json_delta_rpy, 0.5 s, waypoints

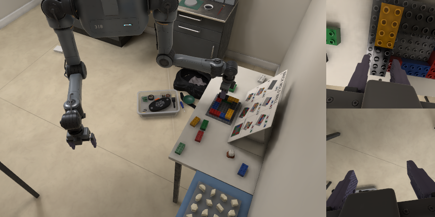R 469 -206 119, 0 0 -100, 0 -100 0, 94. L 152 589 58, 0 0 -100, 83 -56 0, 40. Base. Camera 1117 143 1193, -62 5 -79, 9 100 -1

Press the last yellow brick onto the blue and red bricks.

{"right": {"position": {"x": 0.2, "y": 0.2, "z": -0.2}}, "left": {"position": {"x": 57.5, "y": -73.7, "z": 21.0}, "rotation": {"roll": -0.2, "pitch": 0.1, "yaw": 30.1}}, "base": {"forward": 0.0, "left": -0.2, "turn_left": 0.0}}
